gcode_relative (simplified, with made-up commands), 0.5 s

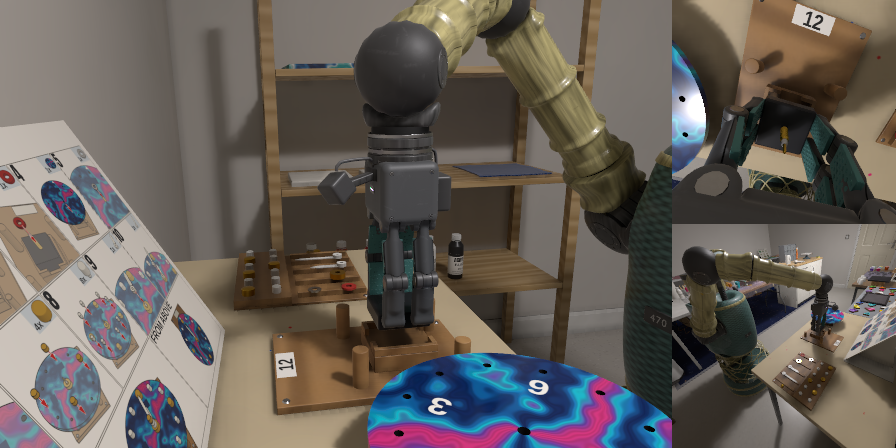R 709 135 76, 0 -1 -100, -9 -100 1, 55. Camera 889 598 284, -23 -94 -25, -97 24 -2

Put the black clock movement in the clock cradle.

G91 G1 X-0.4 Y-0.1 Z-11.9 A0.0 B0.0 C-0.2 S45.9
